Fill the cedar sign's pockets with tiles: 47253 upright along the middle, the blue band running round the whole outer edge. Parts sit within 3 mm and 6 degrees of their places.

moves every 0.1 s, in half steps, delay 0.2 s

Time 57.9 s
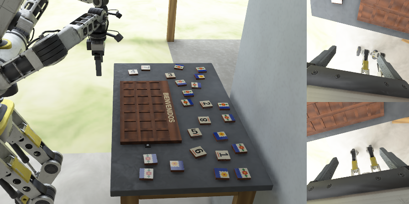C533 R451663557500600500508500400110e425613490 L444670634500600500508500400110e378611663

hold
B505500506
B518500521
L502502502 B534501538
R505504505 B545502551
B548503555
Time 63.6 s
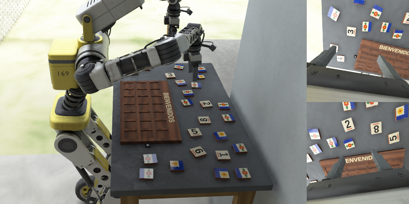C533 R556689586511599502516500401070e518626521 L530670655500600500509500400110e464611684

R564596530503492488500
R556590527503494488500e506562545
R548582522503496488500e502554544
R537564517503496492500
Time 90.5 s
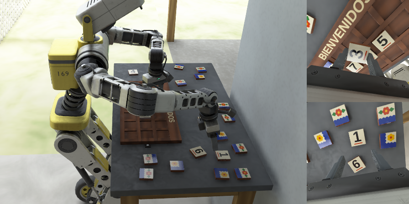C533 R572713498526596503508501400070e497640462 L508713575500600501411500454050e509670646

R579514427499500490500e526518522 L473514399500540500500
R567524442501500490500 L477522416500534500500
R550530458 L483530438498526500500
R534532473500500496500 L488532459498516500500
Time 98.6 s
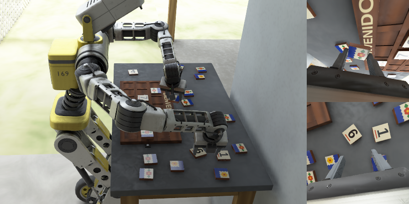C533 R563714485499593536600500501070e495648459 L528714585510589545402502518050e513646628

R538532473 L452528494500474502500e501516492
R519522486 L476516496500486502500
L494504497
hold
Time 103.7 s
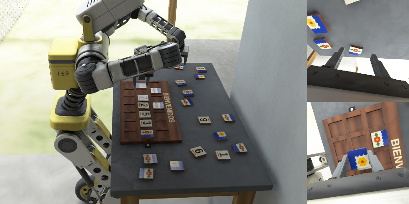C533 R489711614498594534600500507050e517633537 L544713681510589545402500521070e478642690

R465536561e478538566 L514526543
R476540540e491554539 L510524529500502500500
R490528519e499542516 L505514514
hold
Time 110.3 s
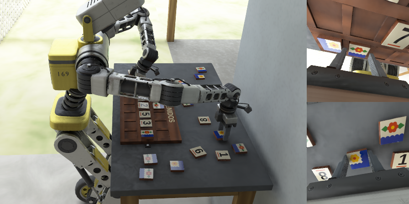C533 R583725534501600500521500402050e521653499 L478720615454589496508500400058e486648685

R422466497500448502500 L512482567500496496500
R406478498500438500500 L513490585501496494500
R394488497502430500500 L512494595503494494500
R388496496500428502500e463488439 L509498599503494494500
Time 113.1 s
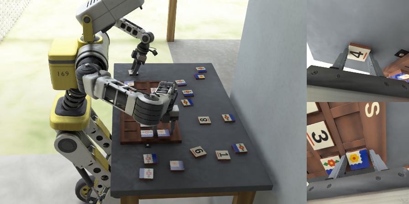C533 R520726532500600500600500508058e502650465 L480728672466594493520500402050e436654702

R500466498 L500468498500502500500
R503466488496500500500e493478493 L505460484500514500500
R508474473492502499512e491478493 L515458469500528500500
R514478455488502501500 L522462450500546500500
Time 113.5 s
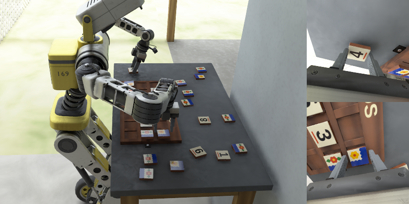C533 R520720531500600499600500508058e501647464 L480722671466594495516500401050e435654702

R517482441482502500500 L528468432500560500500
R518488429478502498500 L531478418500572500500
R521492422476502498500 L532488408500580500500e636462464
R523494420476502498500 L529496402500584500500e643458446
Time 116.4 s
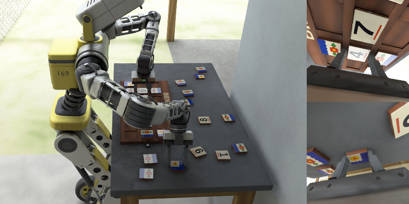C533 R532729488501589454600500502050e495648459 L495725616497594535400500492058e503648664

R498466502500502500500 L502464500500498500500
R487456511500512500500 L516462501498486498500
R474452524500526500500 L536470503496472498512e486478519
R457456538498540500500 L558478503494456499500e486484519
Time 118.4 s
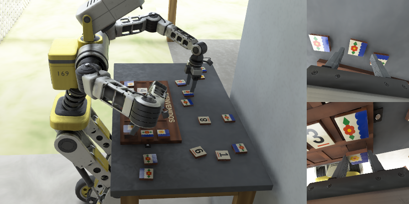C533 R485720529453588496507500400050e500650463 L555720620488599498518500402070e505650662

R510508497500498500500 L500502502
R506514497 L496516502
R502522500 L492530501
R502522500e506502505 L494534501
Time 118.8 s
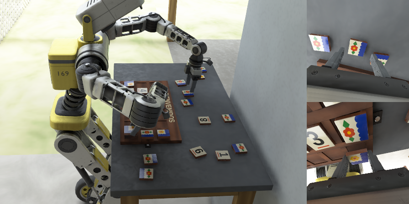C533 R487721528453588496508500400050e500651463 L555721620488599498518500402070e504650663

R500518500 L498532500
R500512500 L500520498
R500510502500500500510 L500512500500500500471
R500510500500500500508
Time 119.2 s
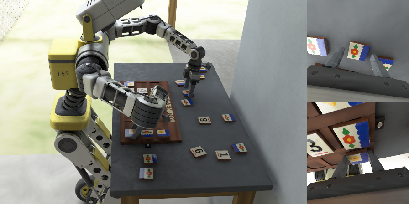C533 R487725528453588496508500400050e501651464 L554728620488599498518500402070e505653662

hold
hold
R498508502 L500498500
R498492502 L500484500
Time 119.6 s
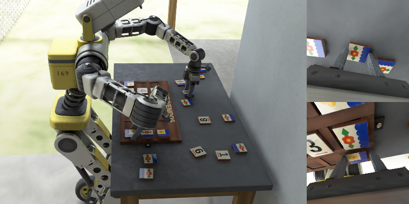C533 R487725528453588496508500400057e501651464 L554728620488599498518500402050e505654662

R500474500 L498468500500502500500
R503466488 L483454490500512500500
R506468474500502498512 L464450479500524500500
R512474457 L442454469500538500500e491466513
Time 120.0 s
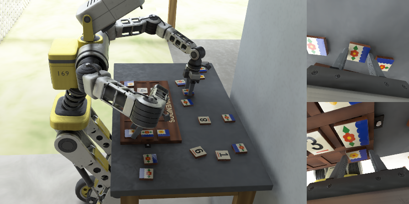C533 R487721528453588496508500400058e499650462 L553724620488599498516500401050e504651664

R517478443500502500500 L425464459500550500500e489472515
R522484432500504500500 L408480452500560502500e493480507
R523490424500504500500 L398492445500566502500e498486502
R523496420 L393498442500568500500e505492490
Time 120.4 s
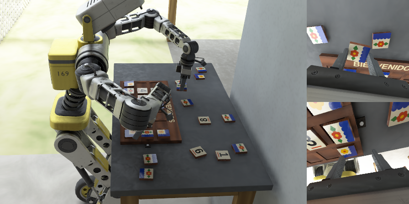C533 R490715517454589497506500400070e487648453 L539715612489599502484500401050e502645667

R525500420500502500500 L393498442500570500500e512492477
R525502420500504500500 L395500443500570502500e519494464
R523502420498504500500 L393500440500570502500e524498450
R523504420498504500500 L393502442500568502500e527498440
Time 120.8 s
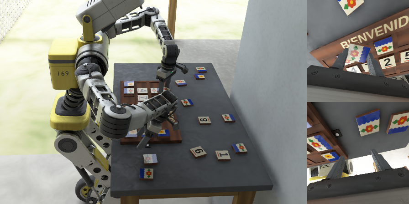C533 R496715500454589500503501400070e473650447 L515714599492599508436501423050e504643662

R523508422 L396506445500568502500e528500428
R522514430498502500500 L408512450500560502500e525506418
R517518443 L421520459500550500500
R512520457498502500500 L442524469500538500500
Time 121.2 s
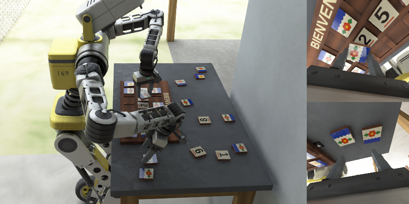C533 R501716482454589501501501400070e466652444 L492715587496599511406500467050e510643646

R509520471 L460526478500526502500
R505512486 L481518490
L496506498498502500500
L500500500
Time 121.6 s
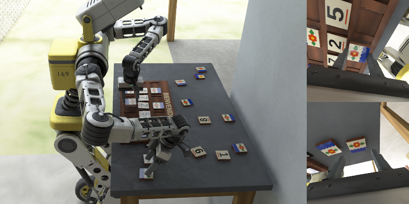C533 R503720474454589501499500400070e465653444 L480720580499599512400500492050e513646635

R500500500 L500498500500500500500
R502502500 L500500500
R504516500500502500500 L502508502
R506532501500504500500 L502516502
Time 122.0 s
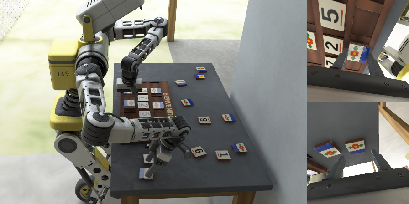C533 R503720474454589500499500400070e466653444 L480721580499599512400500492050e513646636

R504536500 L502520502
R502532500 L500518500
R500522500 L500512500
R500512500500500498471 L500506500500500500510
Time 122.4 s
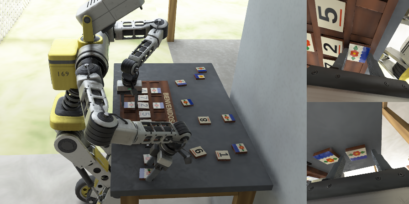C533 R504727474454589501498500400070e468653445 L480725581499599512400500492050e513649636

L500502500500500500508
hold
hold
R500498500 L500498500
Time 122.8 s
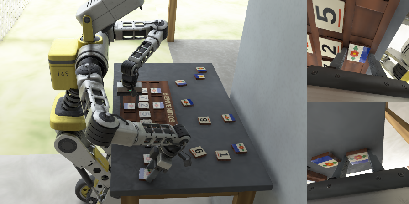C533 R504729474454589501498500400050e468653445 L480725581499599512400500492058e513649635

R500484500 L500482500
R500466504 L504464500500496500500
R496452522 L522462506500486500500
R492446543500498502500 L543468510498472500512
R488452571 L567474516496452500500
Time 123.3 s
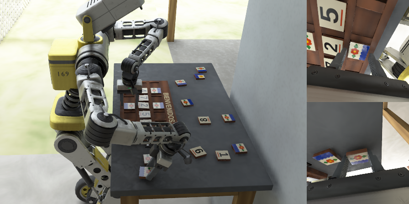C533 R504724475455589501498500400050e467653444 L481720581499599512401500489058e512646638

R482464593500496502500e533482513 L586480522496438500500
R476478610502496500500e554478521 L606490525496426498500
R473490624502496500500 L618496526496418496500
R469498628502496500500 L622500529496414496500e487502535
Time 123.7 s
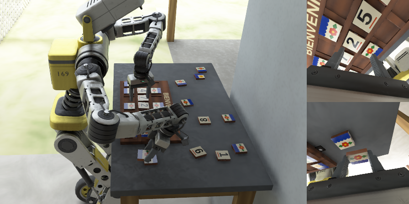C533 R501714492454589500500500400050e474649447 L498715585495600508413500452070e509644652

R465502627502496500500 L624500529497412494500e490500525
R463502625502496500500 L624502529497412494500e495502512
R461504621502496502500 L622506527499416494500
R464512609 L608512525501426494500
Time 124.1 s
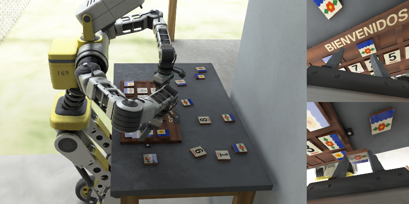C533 R494714520455589498504500400050e494646459 L525715591495600502462500408070e506644657

R468520592502498500500 L589518520501438494500
R476526566 L567524514501454494500
R484530545 L545526510500468496500
R494520524502500500500 L522516504500484498500
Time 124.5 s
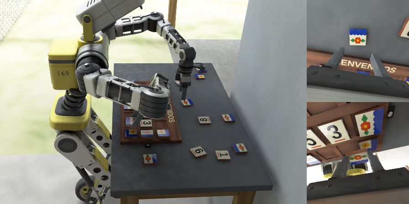C533 R486717542454589497507500400050e510648475 L547718596498600500515500401070e508648654

R499506508 L506506501
hold
hold
hold
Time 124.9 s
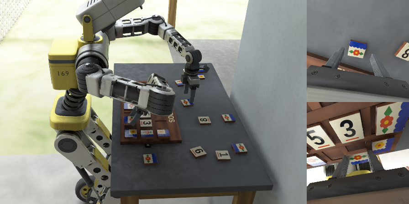C533 R485720546454589497507500400050e512650479 L552721597500600500526500403070e509650653

hold
R502512500500498500500 L496514500
R506522499500496500500 L492530499
R506522499 L494536501
R502518500 L498530500500500498500e502508496
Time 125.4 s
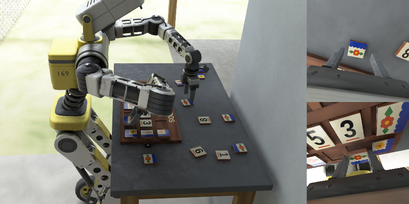C533 R485722546454589497508501400050e513651479 L551723597500600500525500403070e509651653

R500512502 L500520500
R500508500500500500510 L500510500500500500471
R500508500502500500508 L500506500
hold
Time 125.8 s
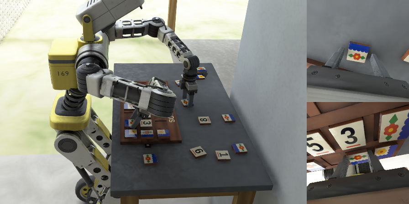C533 R485725546454589496509500400050e513652480 L551728597501600500525500403067e509653653

hold
R500504496 L500500498
R500490496 L500486498
R503472494e495478494 L498470500
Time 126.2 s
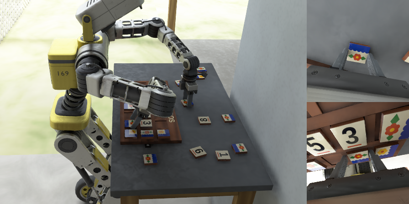C533 R485725546454589496509500400057e513652480 L551729598500600500525500403050e509653653

R514462483500500496500 L486460501500502500500
R527464464501498492512 L472460502500504500500
R541472439501498488500 L457466504500506500500
R551482420501498486500 L443472505500506500500
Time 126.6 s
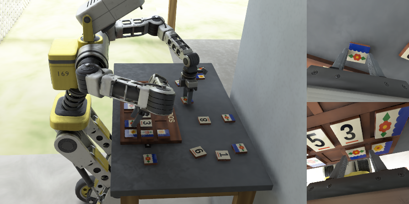C533 R488719543456590497509501400058e510647475 L548722598500600500524500403050e508649655

R556490405500498482500 L431480504500508500500e483476531
R556498390500498478500 L423488505500510502500
R546502386502498478500 L419496507500512502500
R536506387502498478500 L421504505502512500500
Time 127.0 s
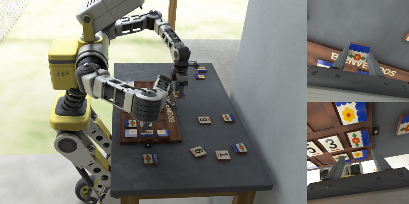C533 R499715524468595497510500401070e492646457 L535717599501600500519500402050e504644663

R525514400500498480500 L431512504502510500500
R515520417499498484500 L441516505500508502500
R507526438499498488500 L455518504
R504526458499500492500 L470516503500502500500
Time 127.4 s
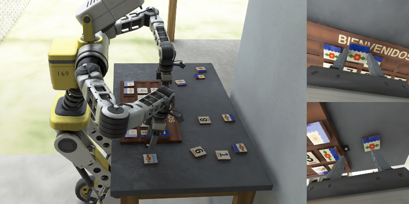C533 R506717501482598499511501401070e470651445 L519718600501600500510500401050e501645668

R502516478 L486510501500502500500
R501506494500500498500
L500500500
hold
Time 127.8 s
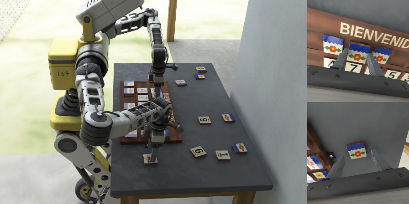C533 R507721493487599499512500401070e464653444 L513721600501600500508500400050e501646669

R502502502 L500502500
R506514503498502500500 L500508500
R508528503 L500516500
R506532503500502500500 L500518500
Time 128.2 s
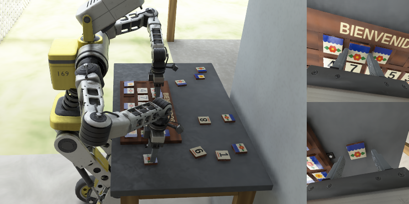C533 R507722494488599499512500401070e465653444 L513721600501600500508500400050e501647668

R502528502 L500518500e502504498
R500520500 L498512500e502500496
R500512500500500498471 L500506500500502500510
L500504500500502500508
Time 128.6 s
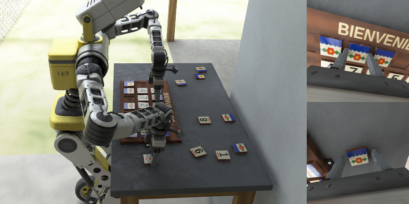C533 R508728494488599498511500401070e468653445 L513725600500600500508500400050e501648668

hold
hold
R500496500 L500496500
R500484500 L500480500
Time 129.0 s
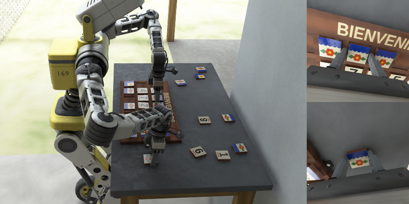C533 R508729494488599498511500401050e468653445 L513726600500600500508500400058e501648668

R500468502 L502464502500498500500
R504456518 L511464517500496504500
R509450539 L525470534499496508512
R514456565e562474521 L541478554499494514500
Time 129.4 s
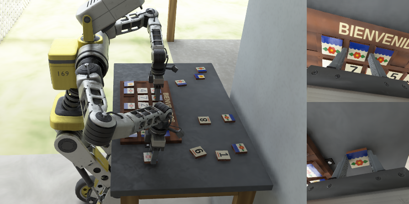C533 R508724495489599498510500401050e467652445 L513720601500600500508500400058e500645670

R517468584500502502500e587466536 L552482571499492516500
R521482600e604466551 L563488586498490518500
R524492611500502500500e609474566 L570494594498488522500
R524498617e607480582 L574498599496486524500
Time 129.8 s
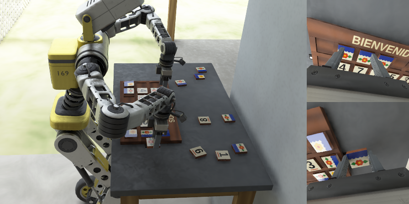C533 R511716510488599498510499400050e486646453 L523716614490599499514500401070e494645677

R522504614502502500500e595488589 L572504597496488522500
R521512604 L565508586496490518500
R519518586502502498500 L554514571497492514500
R513524563 L539520554499494510500
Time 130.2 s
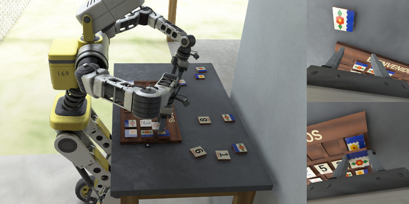C533 R516716536488599498508499400050e507643472 L539715636473596493523500403070e495648676

R508526543 L527524536499496508500
R504516520 L515516517
R501504506
R500500500
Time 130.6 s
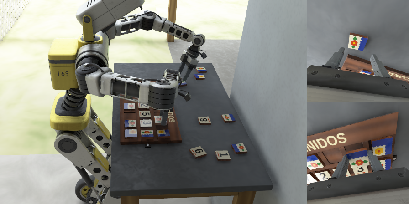C533 R519721548488599498508499400050e513646481 L547720646465593490528500404070e499652672

hold
hold
L500500500500498500500
R502504498 L498508502
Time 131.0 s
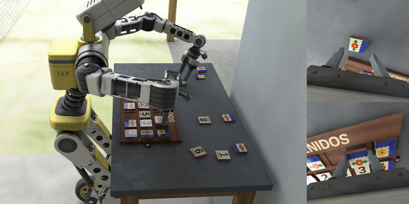C533 R519721549489599499508500400050e514646481 L547720646466593490527500404070e499652672

R504514500 L496524502
R504520500 L496532502500500498500
R504520500 L496532500
R502514500 L498526500
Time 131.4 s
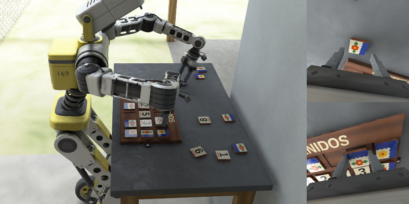C533 R520724549488599499508499400050e514647482 L546724647466594490528500404070e498654672

R500508500 L500516500
R500506500500500500510 L502508500500500500471
R500506500500500502508
hold
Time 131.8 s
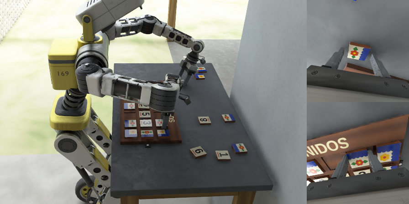C533 R520725549489599499508500400050e514648482 L546728647467594490528500404061e498656672

hold
R498496502 L500490500e502490500
R498478502 L500476500e498480504
R510462495500500498500 L493460493500506500500
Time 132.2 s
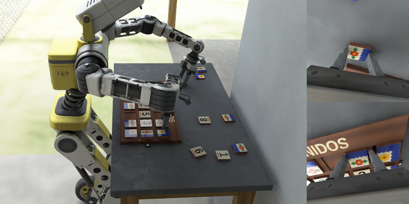C533 R520725549488599499508500400058e514648482 L546727646466594490528500404050e498656672

R529458486500500496500e491472489 L475450484500516500500
R550464476501498494512 L457452468500532500500
R571474468501498490500 L438460456500546502500
R592484460501498488500 L423472443500558502500
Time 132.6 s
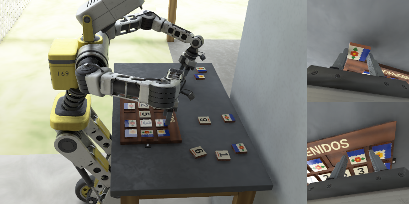C533 R526717546491600499508500400070e512643479 L541718643466594495515500401050e496650675

R606490453501496486500 L411486434500568500500e496482504
R613496450501496484500 L404494429500574500500e505482492
R615500450501498484500 L402498429500574502500e514490483
R617500450501498484500 L402500429500574502500e523490470
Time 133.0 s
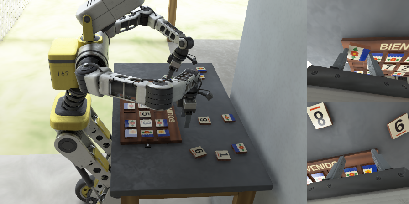C533 R549714536501600500511500401070e510643476 L522714629468594512465501406050e495645676

R617500452501496484500 L402500427500574502500
R615502450501496484500e514512521 L400502427500574502500
R617502450501496484500e517512530 L400504427500574502500
R608508453501496484500e521518536 L407510434500568502500
